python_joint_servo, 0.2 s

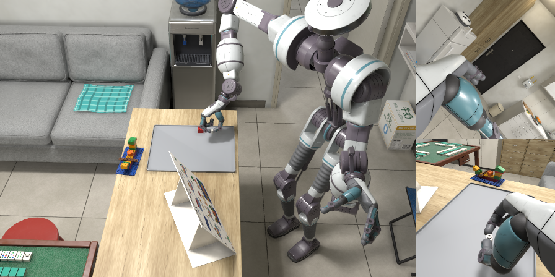R joints 6 91 -46 135 -18 -42 142, 402 -346 73, 21 43 -88, 89 -46 -2, 2, tips 24 41 133, 27 71 135, 9 54 83. L joints 31 17 35 138 -11 -78 94, 542 621 524, 96 21 -16, 22 -98 0, 119, tips 21 14 152, 30 -130 154, 6 -130 154. Torso joints 519. Base. Camera 1315 1076 1616, -39 -62 -68, -85 53 0
right.servo_j([0.107, 1.586, -0.801, 2.362, -0.306, -0.734, 2.473])
right.gripper.move(0.002)
right.move_thumb(0.024, 0.041, 0.133)
right.move_index(0.027, 0.071, 0.135)
right.move_middle(0.009, 0.054, 0.083)
left.servo_j([0.549, 0.297, 0.615, 2.412, -0.191, -1.365, 1.633])
left.gripper.move(0.119)
left.move_thumb(0.021, 0.014, 0.152)
left.move_index(0.030, -0.130, 0.154)
left.move_middle(0.006, -0.130, 0.154)
torso.move(0.519)
base.move(0.000, 0.000, 0.000)

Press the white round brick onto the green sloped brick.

right.servo_j([0.163, 1.514, -0.746, 2.339, -0.132, -0.856, 2.405])
right.gripper.move(0.001)
right.move_thumb(0.025, 0.047, 0.130)
right.move_index(0.028, 0.066, 0.133)
right.move_middle(0.009, 0.054, 0.080)
left.move_thumb(0.021, 0.013, 0.152)
